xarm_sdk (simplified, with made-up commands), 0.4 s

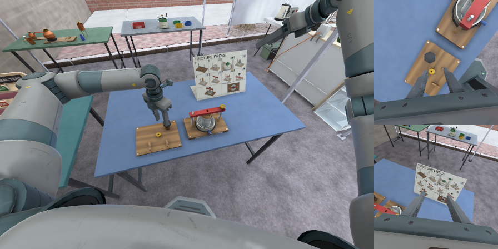R 840 -248 426, 55 45 -71, 63 -78 0, 71. L 526 208 140, 1 0 -100, -44 -90 0, 52. Base. Camera 130 12 659, 60 10 -80, 16 -99 0
right.set_servo_cartesian([840.5, -248.2, 425.6, -179.9, -45.1, 38.9])
right.set_gripper_position(473)
left.set_servo_cartesian([525.7, 208.3, 139.6, 180.0, -0.6, -26.0])
left.set_gripper_position(348)
base.move(0.0, 0.0, 0.0)

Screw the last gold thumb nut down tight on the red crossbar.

right.set_servo_cartesian([840.6, -247.9, 425.6, -179.9, -45.0, 38.9])
left.set_servo_cartesian([508.4, 247.1, 67.7, 180.2, -0.2, -7.6])
